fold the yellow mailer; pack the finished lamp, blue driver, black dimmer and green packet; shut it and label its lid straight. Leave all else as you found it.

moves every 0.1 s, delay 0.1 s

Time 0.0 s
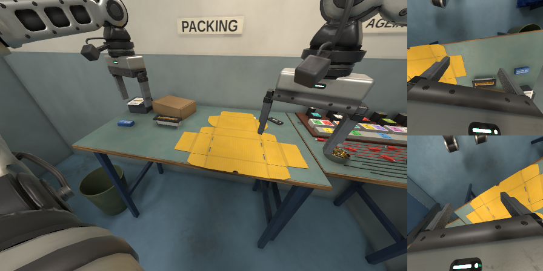C535 R547543306500600500416500554110e591499250 L447542356500600500416500554110e403502301 E533535

hold
B504500504
B515500515
B529501529
L500501502 B542502542
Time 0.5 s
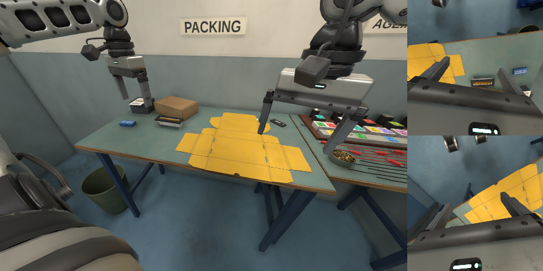C535 R547543306500600501416500554110e590499248 L447542356500600500416500554110e403502301 E533535

R500501502 L499501501 B551502551
B557503558
B560503560
R499500501 B559503559
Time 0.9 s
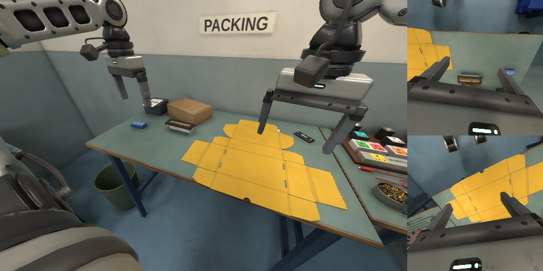C535 R546543306500600500416500554110e591499250 L446542356500600500416500554110e402502301 E533535

B554503554
B545502546
B533501534
R500500498 B520501521
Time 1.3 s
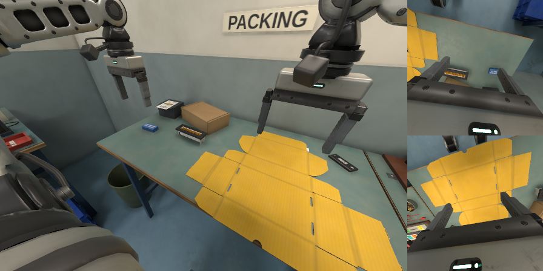C535 R546543306500600500416500554110e590499249 L446542356500600500416500554110e402502300 E533535

L500499499
R500499499
L501499499
L501500500
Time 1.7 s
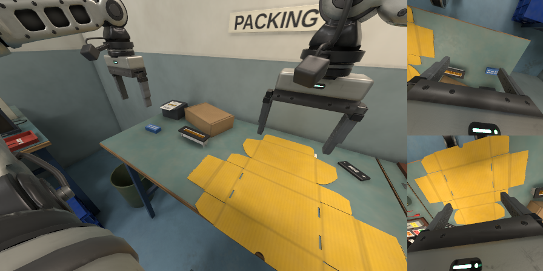C535 R546543306500600500416500554110e591499250 L446542356500600500416500554110e403502301 E533535

hold
hold
hold
E496501
E476509
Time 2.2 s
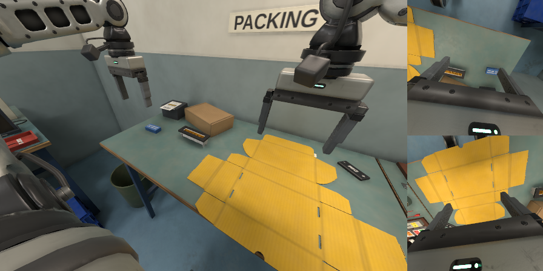C535 R546543306500600500416500554110e591499250 L446542356500600500416500554110e402502300 E533535

E445520
E414531
E396537
E398536
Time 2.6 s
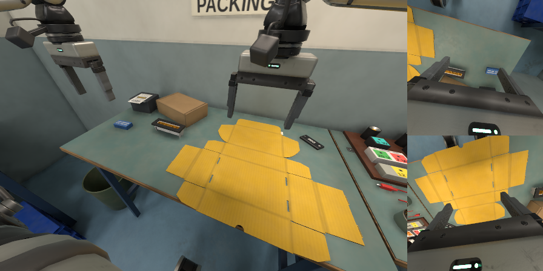C541 R521541317500600500404500527110e580496277 L410539334500600500404500526110e385499268 E515541

E420528
hold
hold
hold
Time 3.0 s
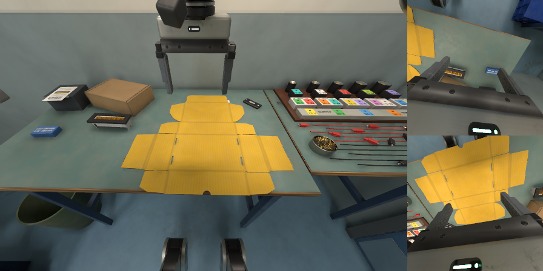C547 R497539320500600500400500500110e564494297 L385537308500600500400500500110e379497238 E500547

hold
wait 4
L500501501
L500503503502501500500
L500505505503502499500
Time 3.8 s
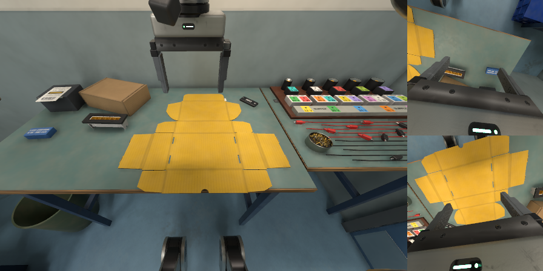C547 R495539320500600500400500499110e563494298 L384537307500600500400500499110e378497236 E499547

L501508506505504499500e498504497
L502510509506505499500e498504496
L503511511508505499500e496508497
L503513514509506498500e495511496
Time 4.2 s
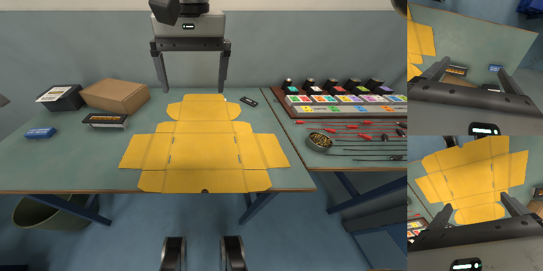C547 R495539320500600500400500499110e563494298 L385541310501600508400501505110e377500235 E499547

L505515516510508498500e495512496
L508516518512509498500e495513496
L511515520514511499500e495514496
L514515522515512498500e494517496
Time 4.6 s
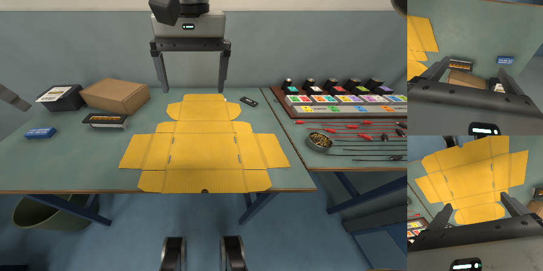C547 R495539320500600500400500499110e563494298 L388548317506597524402502518110e375506233 E499547

L518514524517513498500e494519497
L523512525519514498500e494521497
L529509525520515498500e495521498
L535506526522516497500e495523499
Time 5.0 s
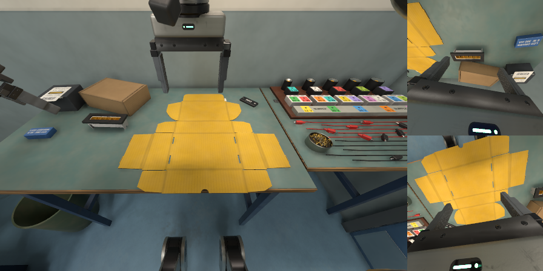C547 R495539320500600500400500499110e563495298 L397554328516587546407497538110e372514232 E499547

L540501525524517497500e496524502
L544494524527518498500e497524503
L546487523529518499500
L546478521532517501500
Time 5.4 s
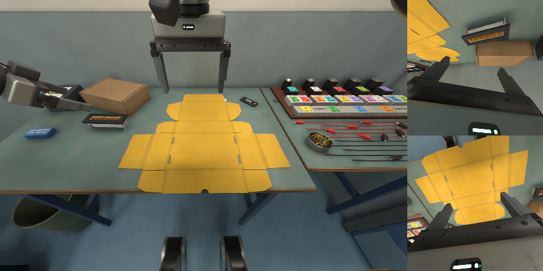C547 R495539320500600500400500499110e563494298 L412554337532568566418485555110e371522233 E499547

L545469517536517503500
L541459514540516507500e500517509
Re501497500 L534450512545513512500e501514510
L527444507550511517500e501510512
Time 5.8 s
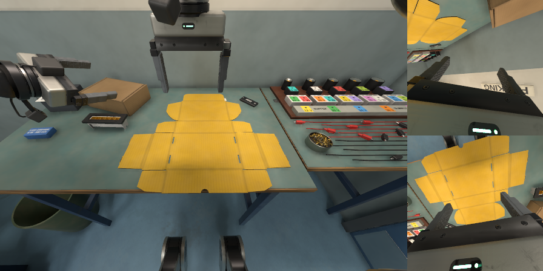C547 R495539320500600500400500499110e563494298 L432541345549530582435449557110e371533237 E499547

L520443500551508522500e501508510
L515447494550505525500e501503510
L514454488548504526500
L514462484547503528500
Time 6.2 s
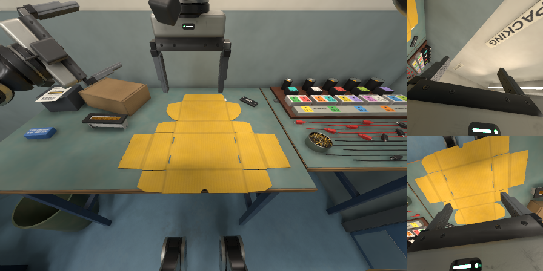C547 R495539320500600500400500499110e563494298 L442517346559484579465406507110e372535241 E499547

L518472479546503529500e501498509
L522481474546504530500e501497508
L526491471545506530500e501498509
L529504470543507530500e502499511
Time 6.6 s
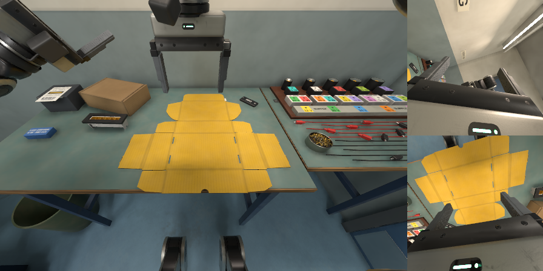C547 R495539320500600500400500499110e563494298 L450504336575464555504419441110e372535245 E499547

L530514470542509531500e503498514
L529523470542511531500e503495515
L528532472541513531500e503494515
L524539474539515530500e504492517
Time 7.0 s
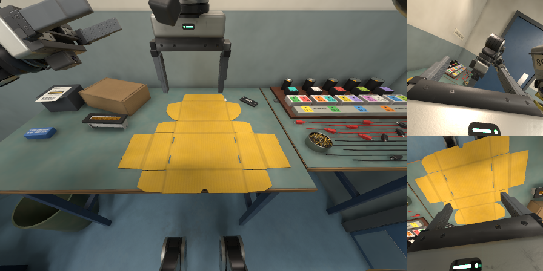C547 R495539320500600500400500499110e563494298 L464511322597482519517487402110e374533252 E499547

L518543477537516530500e504491516
L511546481536518530500e505490516
Re501498500 L504547486534519529500e506488516
L497546491531519528500e506488514
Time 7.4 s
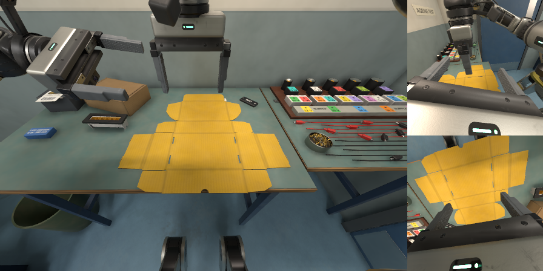C547 R495539320500600500400500499110e563494298 L471531312597524494484544411110e376529259 E499547

L490544495528519528500e507487514
L483539499525519528500e506484511
L478534502522519527500e506484510
L475529505519518525500e506485509
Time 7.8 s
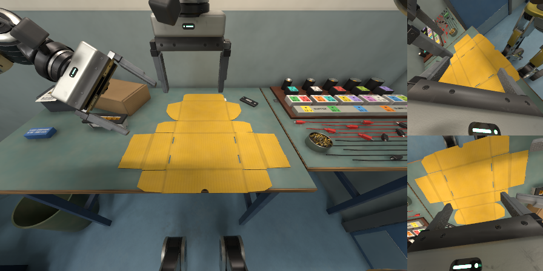C547 R495539320500600500400500499110e563494297 L466546310579560487445559441110e378524262 E499547

L473524508517516524500e506486508
L471519510515515523500e505485505
L471513510512514521500e505488505
L472508510510512519500e505488504
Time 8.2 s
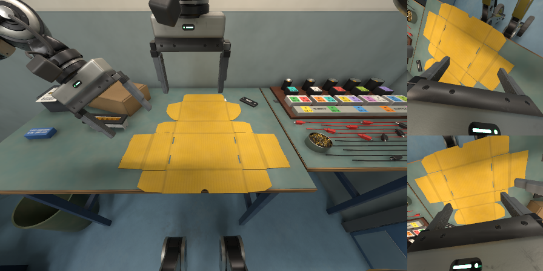C547 R495539320500600500400500499110e563494298 L453558314544589491412541477110e381516266 E499547

L475506509508510518500e504489503
L478503508506508515500e504490503
L481501507505506513500e503492502
L484500506504505510500e502495501
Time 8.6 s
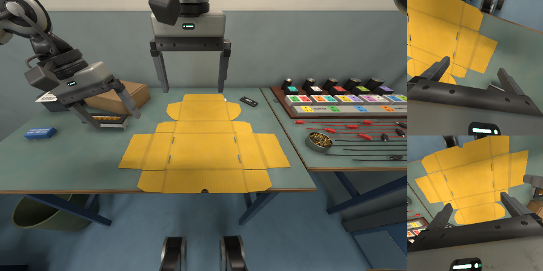C547 R495539320500600500400500499110e563494297 L443560318522597496403522493110e382513267 E499547

L488500504503504507500e502497501
L492499503502502505500e501497500
L496499501501501503500e501497500
L499500500
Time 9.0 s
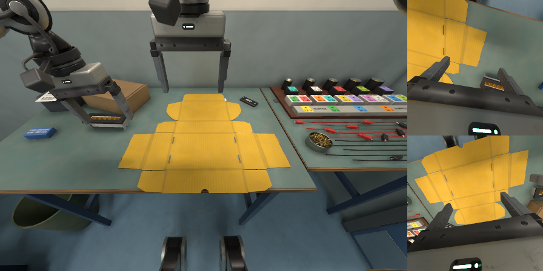C547 R495539320500600500400500499110e563494297 L438560320510599500401510499110e383511267 E499547

hold
hold
R521512500500500501482 L501508500500500500482
R542524500500500502465 L500515500500500500465
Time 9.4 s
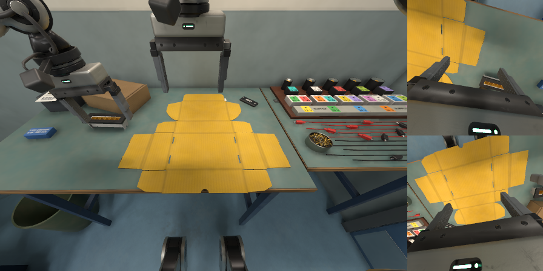C547 R496539320500600500400500499110e563494298 L438560320509600500400509500110e383511267 E499547

R552529501 L501518500
R550528500500500502483 L500518500500500500477
R549528500500500502500 L499518499
R550528500499500502482 L499517500500500500483
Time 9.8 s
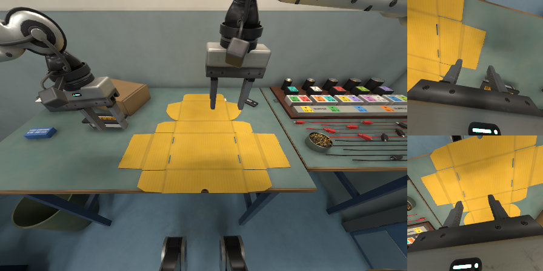C547 R521553320496600501400496499058e590504294 L437569320509600500400509500057e382514268 E499547

R550528500499500502500e543519479 L500517500
R549528500500500502500 L500518500
R549528500 L500518500
R550528500500501501500 L500517500
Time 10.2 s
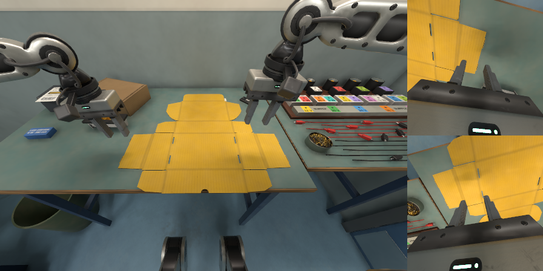C547 R540564320493600500400493499040e605511286 L437576320509600500400509500040e382516268 E499547

R549528500500501502500 L500517500
R547530500500500502500 L500517500
R538537500 L500518500e501502502
R526543500e510513486 L501518500
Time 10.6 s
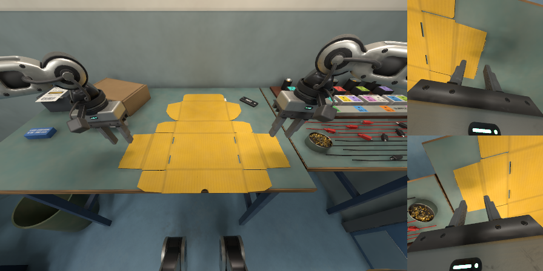C547 R561578320490599500401490500040e619521273 L437584320509600500400509500040e382519269 E499547

R513536500 L501519500
R503524500 L500519500
R499515500 L500515500500499499500
R499510501 L500509500
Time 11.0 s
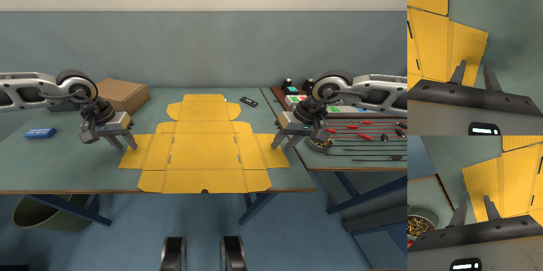C547 R566592320490600500400490499040e621526269 L438592320510600500400510500040e382520270 E499547

L500504500500500500500
R500502500
hold
hold
R494501500 L506501500
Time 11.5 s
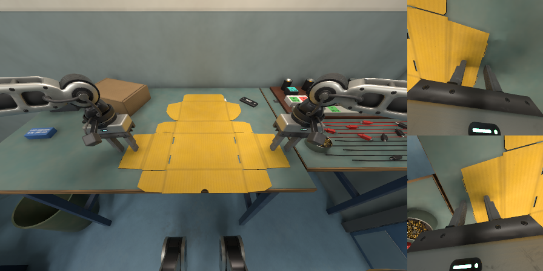C547 R566593320491600500400491499040e621526270 L438593320510600500400510499040e383521271 E499547

R489501500 L512501500
R487501500 L513501499
R489499500 L510499499
R490490500 L509490500
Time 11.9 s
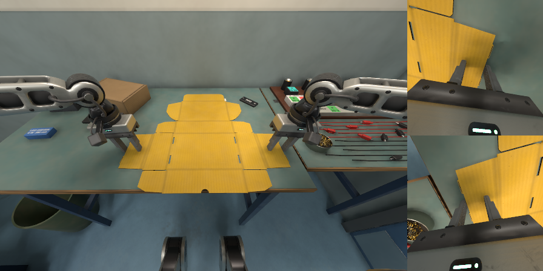C547 R563593320491600500400491500042e620526272 L441593320509600500400509499041e384521273 E499547

R488479500 L511480500
R482472500 L518473500
R475472499 L525472500
R469478499500499503507 L531478500500501497506
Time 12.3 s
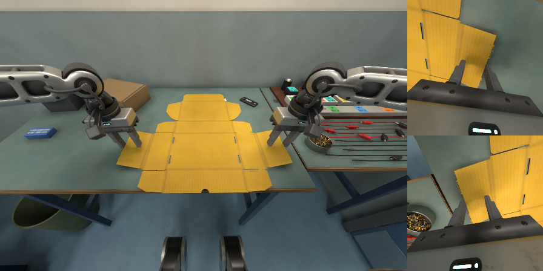C547 R560584321494600500400494500043e618522275 L444584320507600500400507499043e386517275 E499547

R467487499e488492515 L533486500500501496500
R472496499e491494511 L527496500
R484503499 L516503499
R503508500 L497508499e496501495
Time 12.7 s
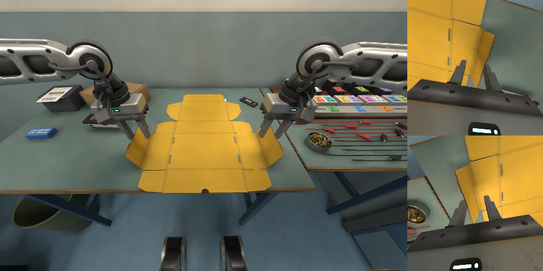C547 R550577321493600501400493500041e614519279 L453577320508600501400508499040e390514279 E499547

R520511499499500503510 L480511499499500498510
R527513496499500502500 L473513496499500498500
R526510489500500501489 L474510489500500498489
R515503473 L485504472500500499500
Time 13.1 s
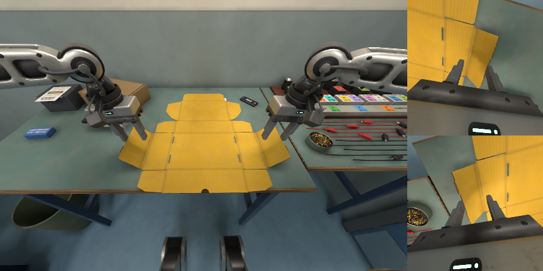C547 R557579319491600500400491499051e618521274 L447579319509600500400509499050e386515274 E499547

R502499458 L498499458
R493499453 L508499453
R488502456 L513503456
R491503473 L509503473
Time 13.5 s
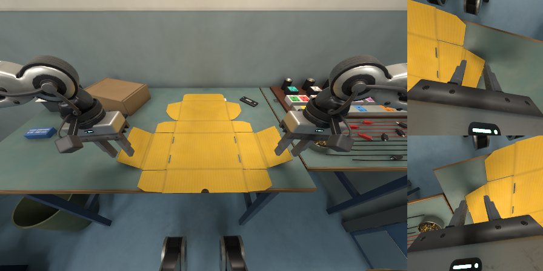C547 R559580304491600501400491499040e624524263 L445580303510599500401510499039e379518264 E499547

L503501491
hold
R500500500
R499502499 L502502500e501496502
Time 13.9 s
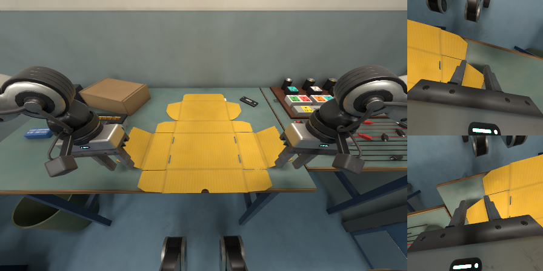C547 R557581297491600501400491500040e625524261 L447581296510599500401510499039e378519262 E499547

R491510500 L509511500
R483520500e491499519 L517520500
R480524500499499500500e489500523 L521524499
R480523500 L521523499
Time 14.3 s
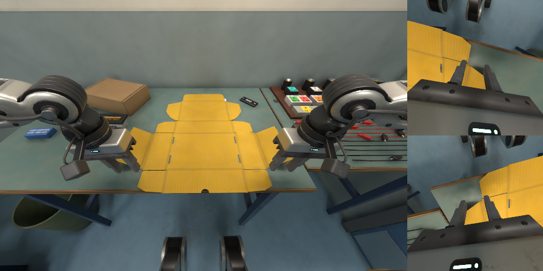C547 R552587297491600500400491499040e622524268 L452587296510599500401510499039e382519269 E499547

R484518500 L516517500
R490511500 L510511500
R491503499 L509504499
R488501499 L512501500
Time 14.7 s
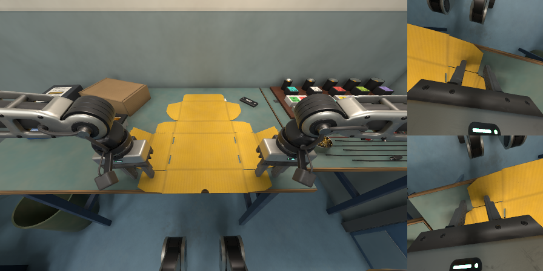C547 R546593297491600500400491499040e618526275 L458593296509600500400509499040e387520276 E499547

R489501500 L512501500
R491499500 L509499500500499499500
R492491500 L509492500
R491482500 L510483500
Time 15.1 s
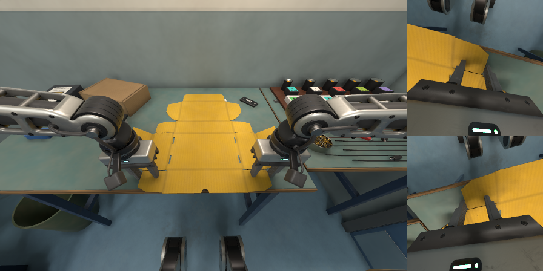C547 R543593297493600499400493499043e616525278 L461593295507600500400507498042e389519279 E499547

R487477500 L513477500
R486479500501499504500 L514478500500501495507
R500491500500499509507 L500491500500501491500
R516506500500500514500 L484505500500500487500
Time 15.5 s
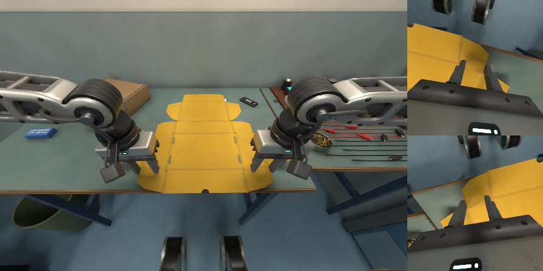C547 R541584297492600500400492499041e617523276 L463584296509600500400509499041e388517277 E499547

R520517500500500513500 L481517500500500487500e471520461
R511521500500500510500 L490522500501500489500e482516473
R494515501500500507500 L506515500501500493500
R480504500500500506500 L519503500500500495500
